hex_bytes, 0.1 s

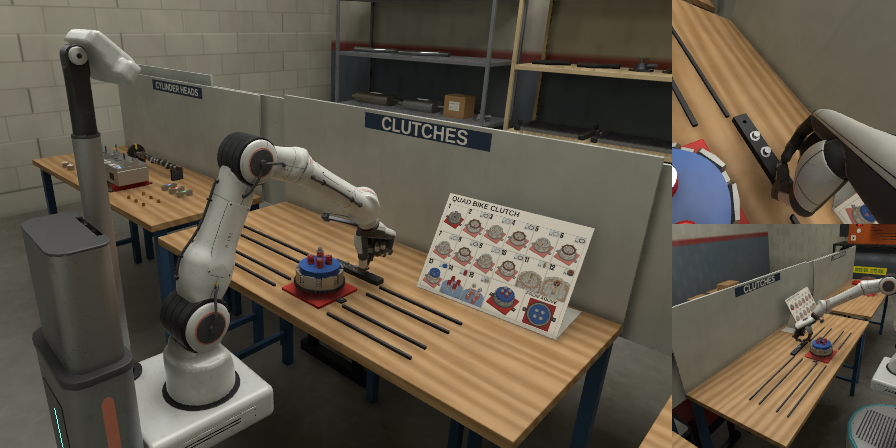R 107 721 1489, 1 100 2, 34 -3 94, 0, tips 25 51 154, 26 80 156, 9 63 90, -14 60 80, -31 59 73. Base. Camera 755, 1 36 93, 100 -2 0

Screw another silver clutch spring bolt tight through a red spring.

86279F7067FE7FF81DFFF800800800800800800800800800800800800800800800800800800
